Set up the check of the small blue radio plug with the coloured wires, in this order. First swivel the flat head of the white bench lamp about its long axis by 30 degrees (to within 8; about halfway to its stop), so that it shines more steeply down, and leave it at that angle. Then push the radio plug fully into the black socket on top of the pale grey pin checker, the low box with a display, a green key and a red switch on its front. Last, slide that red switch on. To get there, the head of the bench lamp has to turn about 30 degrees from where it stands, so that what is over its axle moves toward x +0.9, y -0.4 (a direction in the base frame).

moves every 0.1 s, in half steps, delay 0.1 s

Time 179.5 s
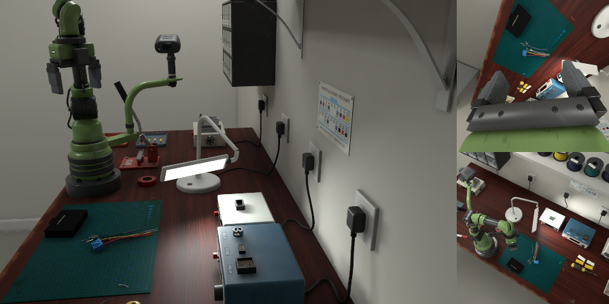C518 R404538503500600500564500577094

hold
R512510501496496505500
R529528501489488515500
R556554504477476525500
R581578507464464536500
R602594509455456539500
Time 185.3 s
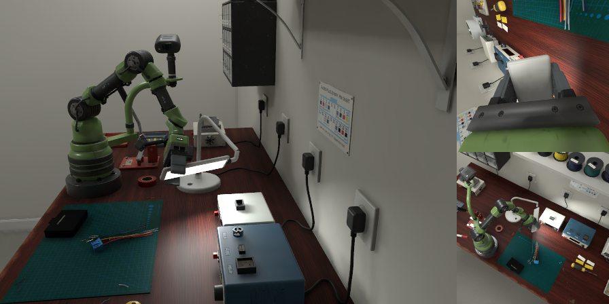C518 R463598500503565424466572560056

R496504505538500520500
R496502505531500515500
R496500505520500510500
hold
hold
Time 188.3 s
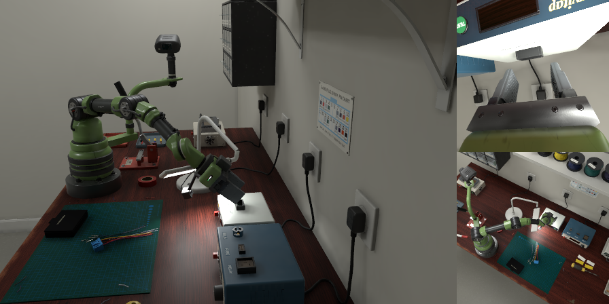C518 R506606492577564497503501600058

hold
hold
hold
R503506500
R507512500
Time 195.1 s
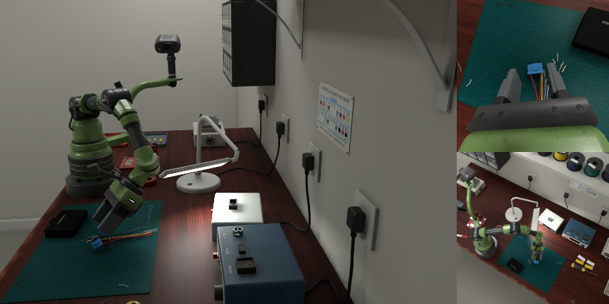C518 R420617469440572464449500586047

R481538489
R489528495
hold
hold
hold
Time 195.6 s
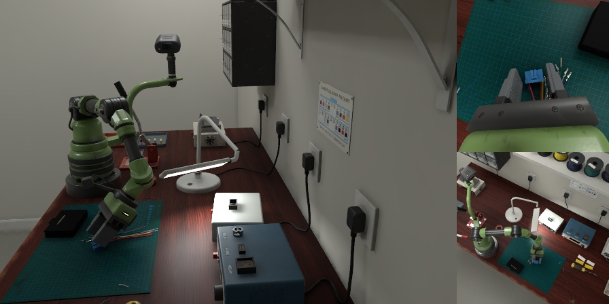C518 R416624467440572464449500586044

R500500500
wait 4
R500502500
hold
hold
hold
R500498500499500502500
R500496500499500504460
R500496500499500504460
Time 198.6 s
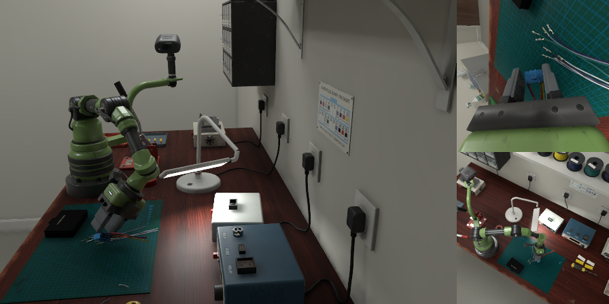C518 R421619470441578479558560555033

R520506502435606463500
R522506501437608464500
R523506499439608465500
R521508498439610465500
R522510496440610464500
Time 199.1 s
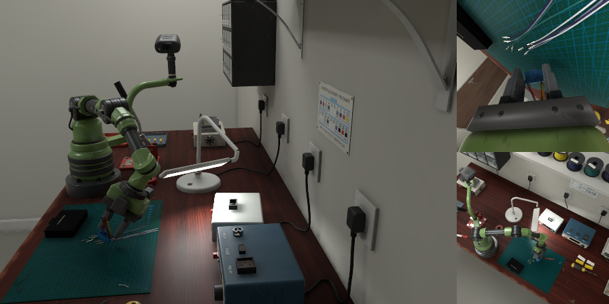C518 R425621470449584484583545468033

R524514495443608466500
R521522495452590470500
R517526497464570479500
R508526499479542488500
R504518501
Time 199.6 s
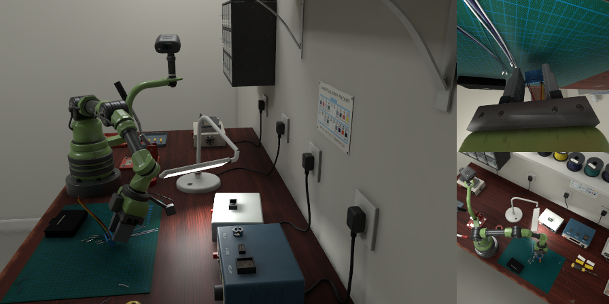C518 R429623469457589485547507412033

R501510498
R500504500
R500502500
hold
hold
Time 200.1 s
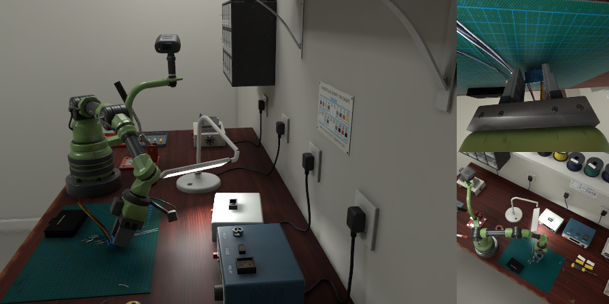C518 R430627469459590485535500406033

hold
R503500500501500491500
R506502502506500482500
R508502503512500467500
R509502504516500455500
R509500504519500447500
R508500503521500444500
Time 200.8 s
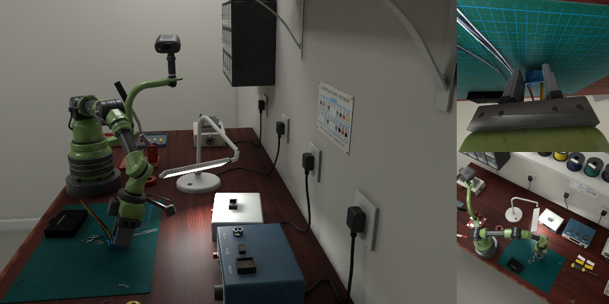C518 R431626470473596490535500406034

R505498504521500444500
R503498502519500442500
R503498502519500442500
R502498501521500444500
R502498501521500444500
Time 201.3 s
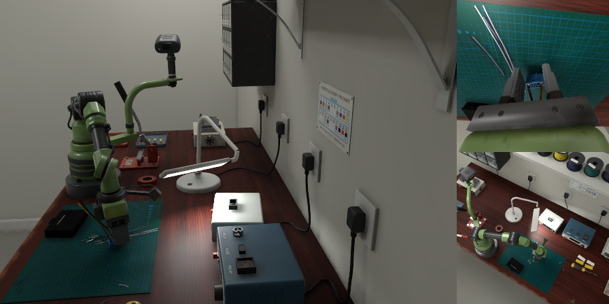C518 R432625470513599504535499406034

R502498501519500442500
R500498500519500442500
R500500500519500442500
R498500499520500445500
R497500500519500447500
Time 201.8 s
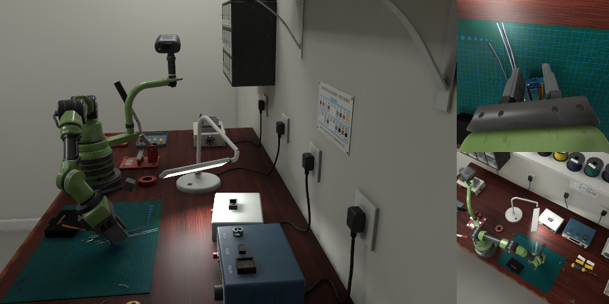C518 R432623470551584518534500406034

R497502500516500455500
R499504502511500464500
R500504500508500479500
R502506501
hold
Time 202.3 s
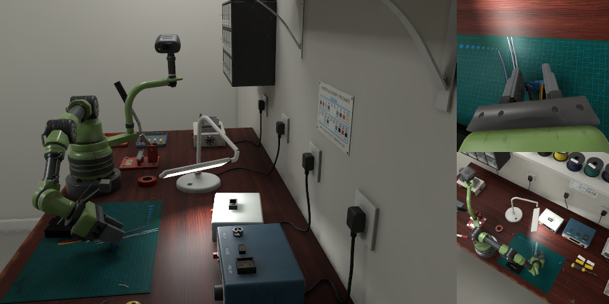C518 R431622470574562527534500406034

hold
R502494501
R508480503
R538462505503504500500
R573452511504506501500
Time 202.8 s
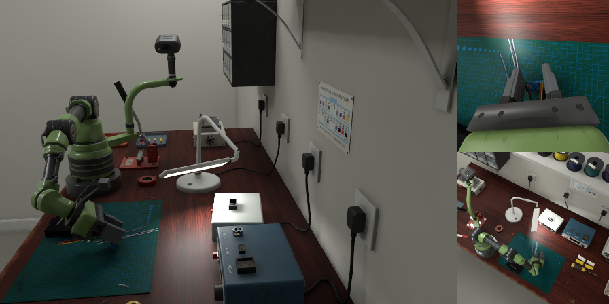C518 R432621470574561527534500406033

R609450517509510501500
R627452523509512501500
R634456526507516500500
R638456528504518501500
R639458529504520501500
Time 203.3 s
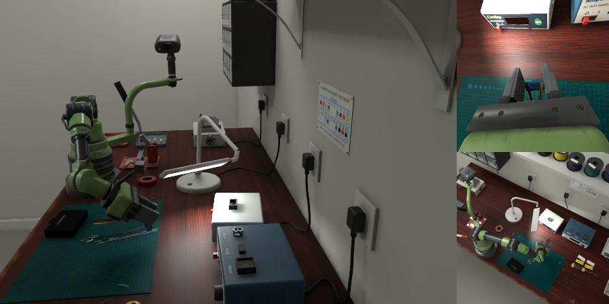C518 R455611474576561524526505404033

R638456531504520501500
R637458535503522500500
R636460541502522497500
R633464552501526496500
R627470557501526496500
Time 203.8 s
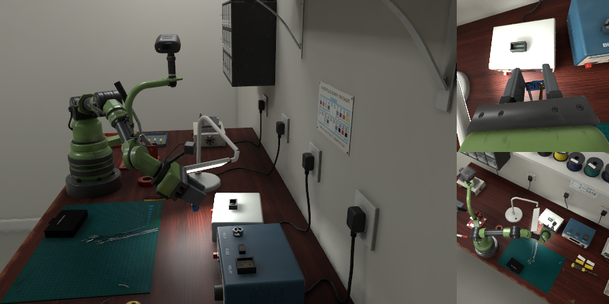C518 R484602482578560514511508401033

R603478555501524496500
R578488546500518497500
R545494530500512497500
hold
hold
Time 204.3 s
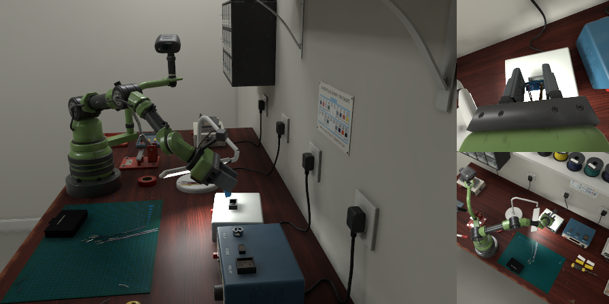C518 R502598492581559502497507400033

hold
hold
R503504500
R507510500
R512520501
R513526502
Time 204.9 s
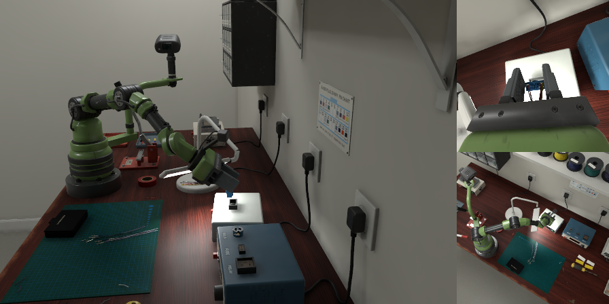C518 R503599493581558502497508400033

R510526503
R506522502
R504516501
hold
R500506500
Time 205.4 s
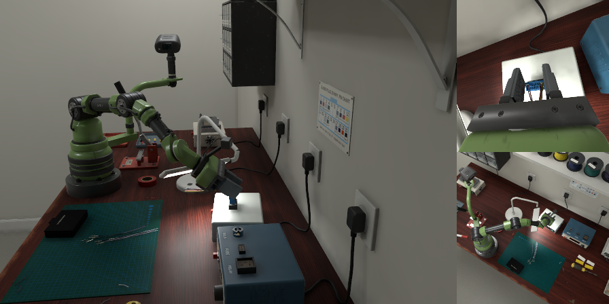C518 R505604493581558502497508400033

hold
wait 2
R498502499
R497500498
R495500496
R494500495
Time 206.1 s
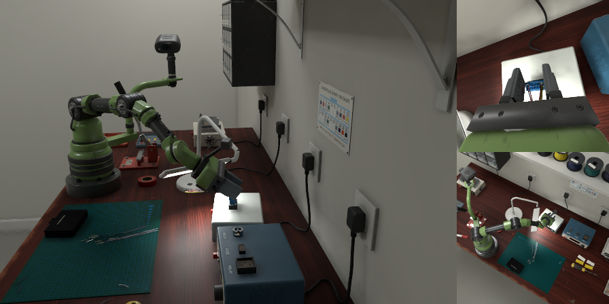C518 R505604493581558502497508400033

R496500495
R496502495499500502500
R497504498499500504500
R498506499496500505500
R502510501495500511500
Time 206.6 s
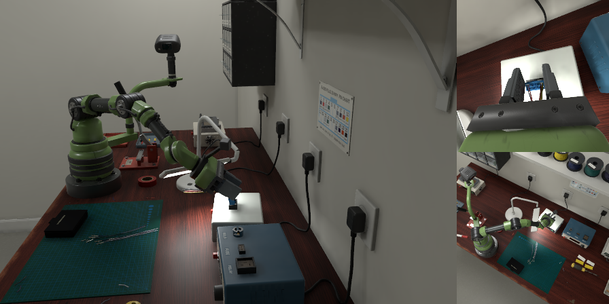C518 R504604492581558502497508400033

R503510502492500514500
R505510504493500517500
R505508504494500515500
R503506502495500511500
hold
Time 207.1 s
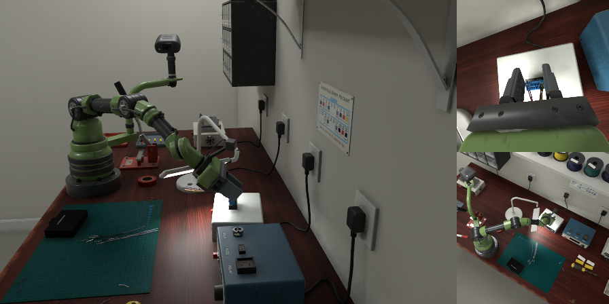C518 R505606493575566500497503400033

hold
hold
R502500501500500503500
R503502500500498507500
R504504501499498514500
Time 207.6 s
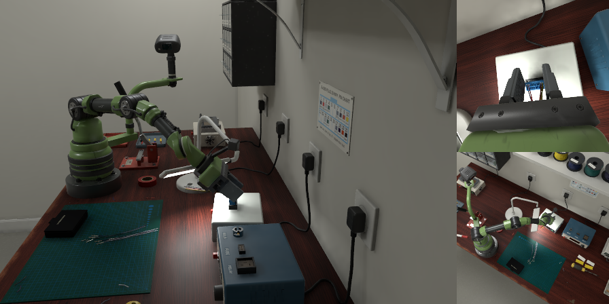C518 R505606493573568498497501400033

R503504500499500519500
R503508500498502516500
R500512500499502512500
R500514500499500504500
R500516500
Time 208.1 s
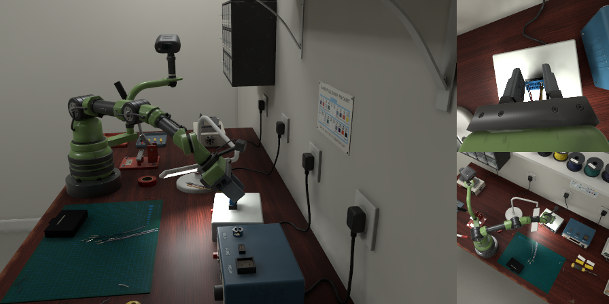C518 R506607493566575498497500400033

R500520500
R500522500
hold
hold
hold
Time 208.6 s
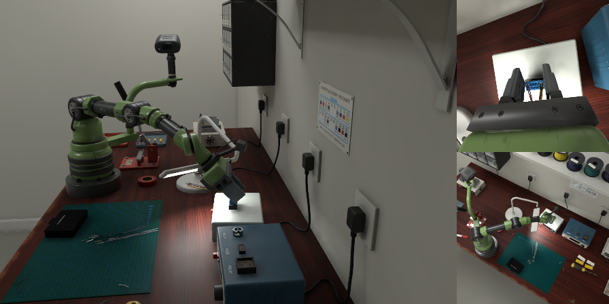C518 R506608493566575498497501400034

hold
hold
R500516500
R500512500
R500506500
R500500500
R500496500
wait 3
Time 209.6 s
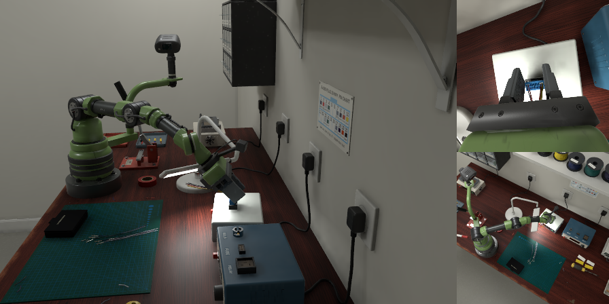C518 R506607493565576498497500400033

R500498500
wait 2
R500502500
R500504500500500500510
R498504499500500500507
hold
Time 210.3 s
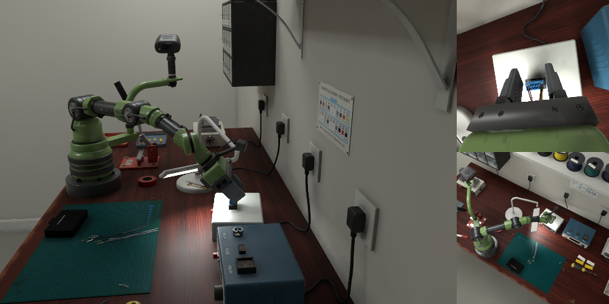C518 R506608493565576498497500400043

hold
R500498500
R499490502
R496484502500498500500
R496484502
hold
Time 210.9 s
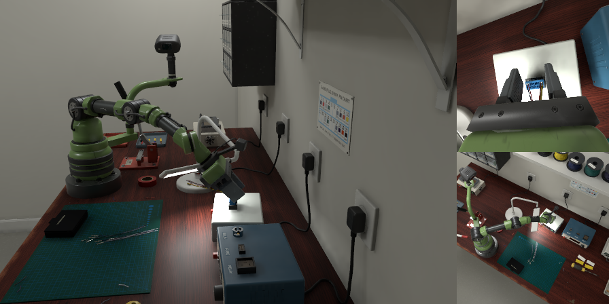C518 R506606493566576498497500400040

hold
hold
R500500500500500500486
hold
hold
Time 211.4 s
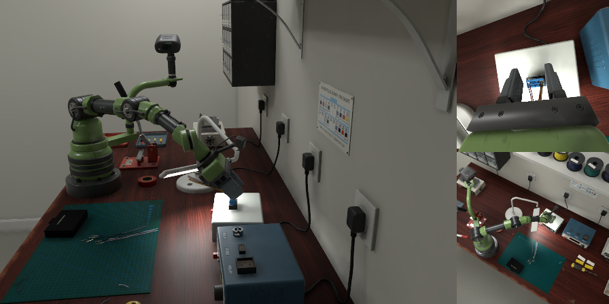C518 R505605493565576499498500400032

hold
R500502500
R500504500
R500508500
R500508500
R502510501
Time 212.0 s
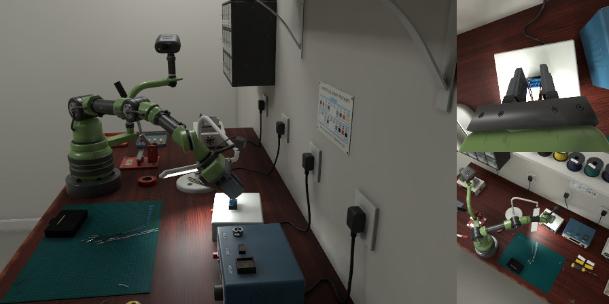C518 R505606493566576498498500400026

hold
R502510501
R500512500
R500518500
R499522502
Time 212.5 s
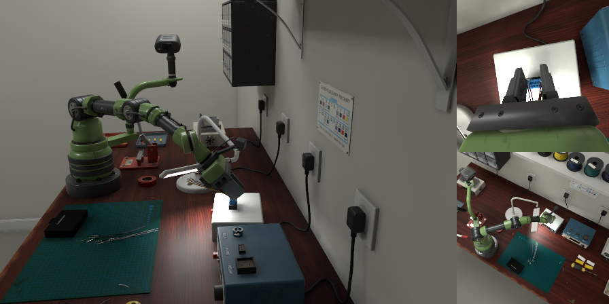C518 R506606493566575498498500400026

R499526502
R499526502
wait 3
R499514502
R497504500
R497498500
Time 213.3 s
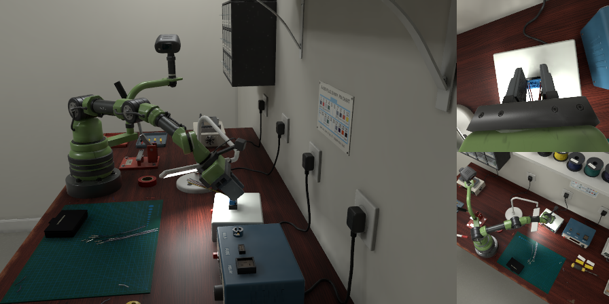C518 R505607493566575498498500400026

R497496500
hold
R500496500500500500516
hold
hold
hold
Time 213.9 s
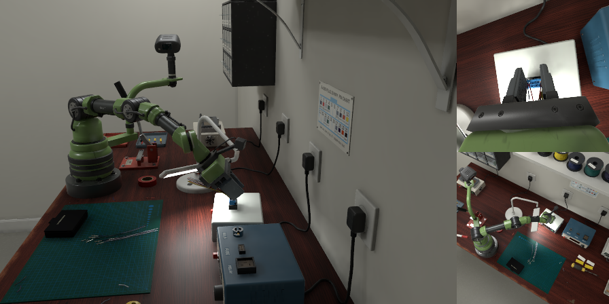C518 R505606493566575499498500400026

hold
hold
hold
R502508501
R503514500
R503514500
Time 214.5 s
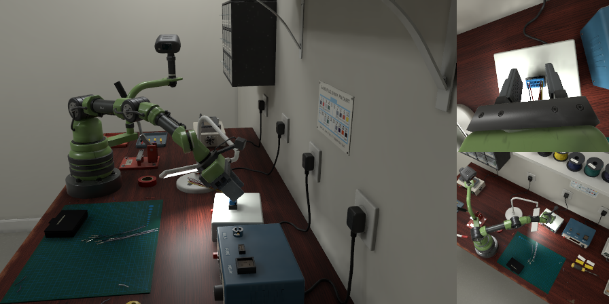C518 R505606493566575499498500400042

hold
hold
hold
R502500501500500500460
R502500501500500500460
R500500500500500500460
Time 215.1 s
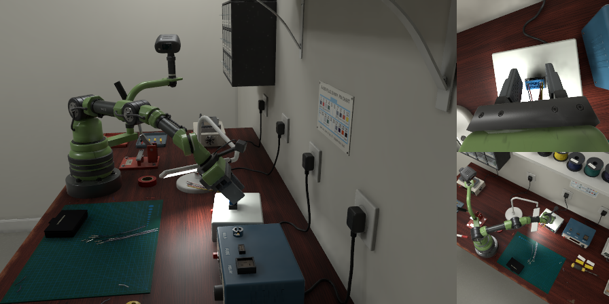C518 R506608493566575498498500400041

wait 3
R500498500
R500496500
hold
hold
R500498500500500500511
hold
R500486500
R497474500
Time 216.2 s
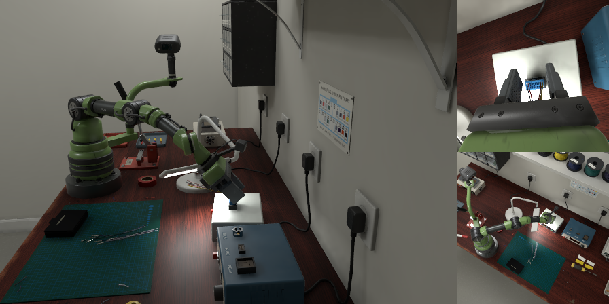C518 R506607493566575498498500400044

R482450502
R462430502
R440414508495494504500
R428406517486482509500
R429416530473464520500
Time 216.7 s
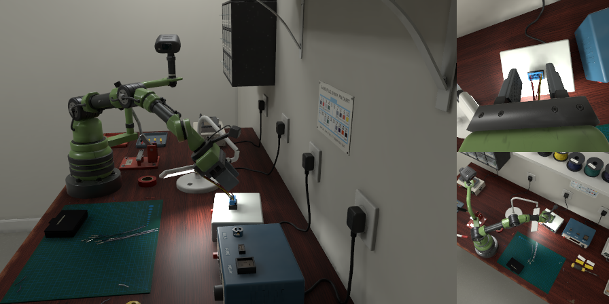C518 R501597493565576498498499400044

R437434543462448529460
R445458549453436538460
R448474551451432541460
R449488547451430544500
R449498547453428545500
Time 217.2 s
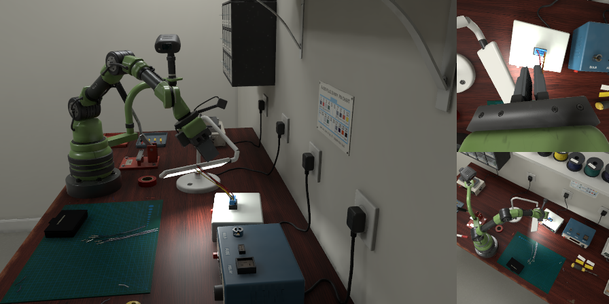C518 R487583501550586497535476409000

R452508546454428546500
R453514548459426547500
R455520549460426548500
R456524550463426547500
R458528548466426547500
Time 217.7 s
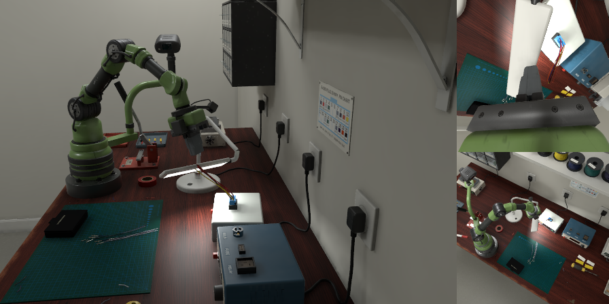C518 R477584512524596486583472451000

R459528547468426548500
R458532541468424548500
R460534535468424548500
R463538527469424547500
R469542519469426547500
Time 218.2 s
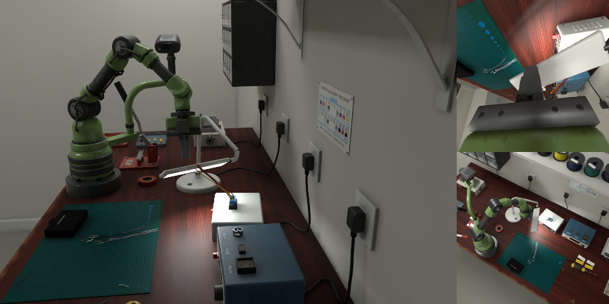C518 R467591521503595468600499509000

R473548510472424546500
R479554505472424546500
R488562499473422544500
R498566496474422543500
R510570490474420543500
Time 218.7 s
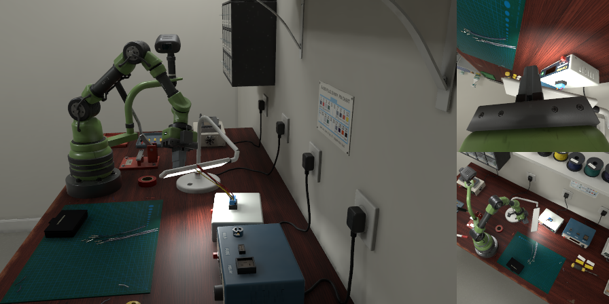C518 R462600523497586449579534552000

R519572487475420541500
R534572480472420539500
R549568476469420537500
R566560471461422533500
R579550469453424528500
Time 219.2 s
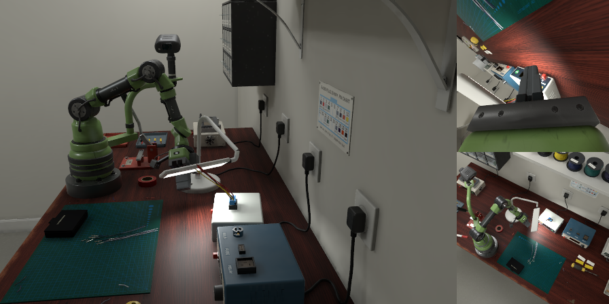C518 R467617520509572432518566573000

R577540465454436519500
R566532464465454511500
R545522466478474506500
R526514472
R511508481
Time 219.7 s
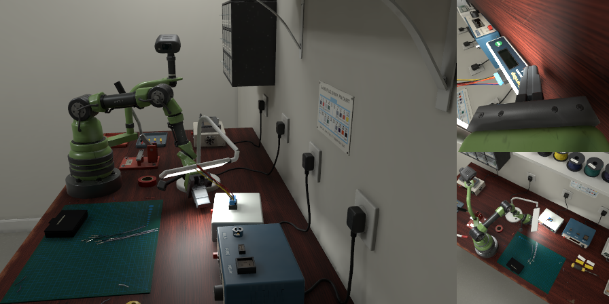C518 R481626513532554422480584551000

hold
R501500496
hold
hold
R501500498
R501500496
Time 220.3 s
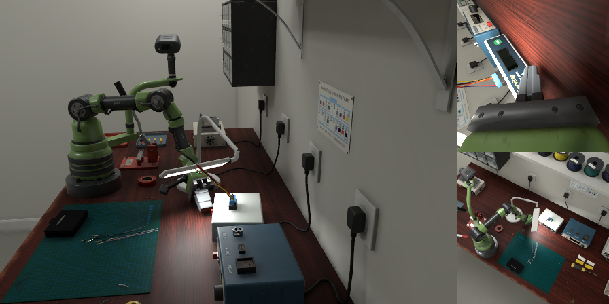C518 R482627511533553422479585549000

R500500493
R500500490
R501500486
R500500483
R500500480
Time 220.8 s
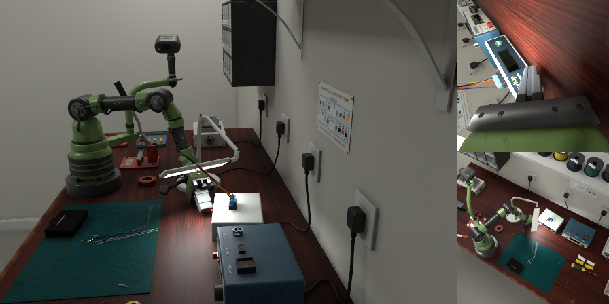C518 R483627509533553422479585549000

R498500482
R499500487
hold
R500500497
hold
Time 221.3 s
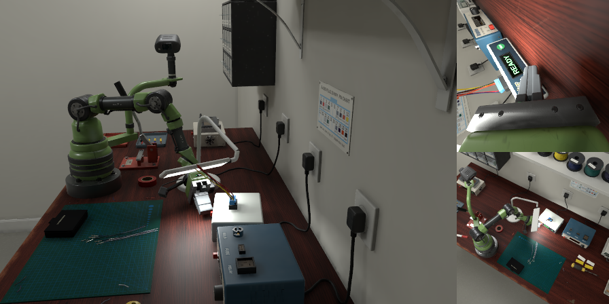C518 R482627506533553422479585549000

hold
R494498508
R484496518
R461482536
R438468549500500500534
R421456554
R415454552500500500540
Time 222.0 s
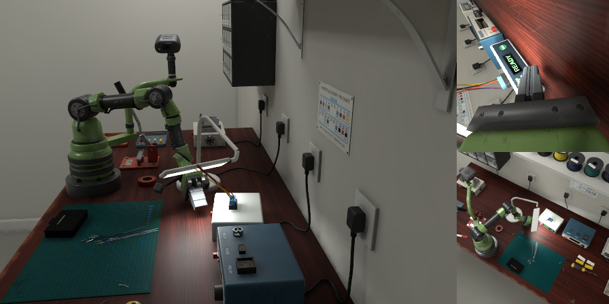C518 R477624511533553422479585549010

R424458544500500500540
R436464538500500500540
R451472526500500500523
R466480520
R480488510
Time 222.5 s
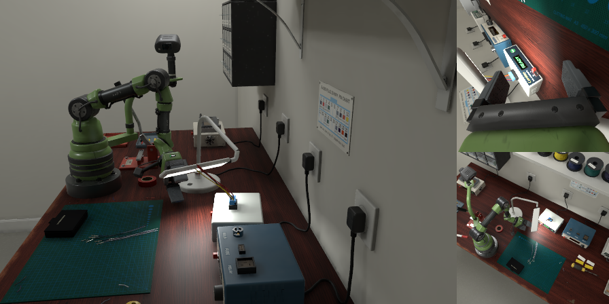C518 R462616520533553422479585549094

hold
R496498502
hold
hold
hold
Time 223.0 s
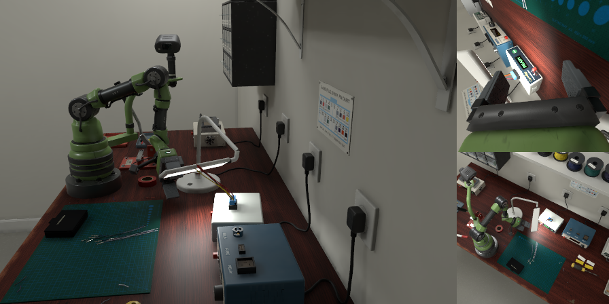C518 R459614521533553422479585549094

hold
hold
hold
hold
hold
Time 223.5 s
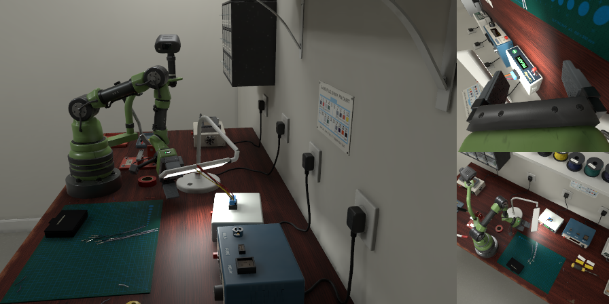C518 R459614521533553422479585549094

done
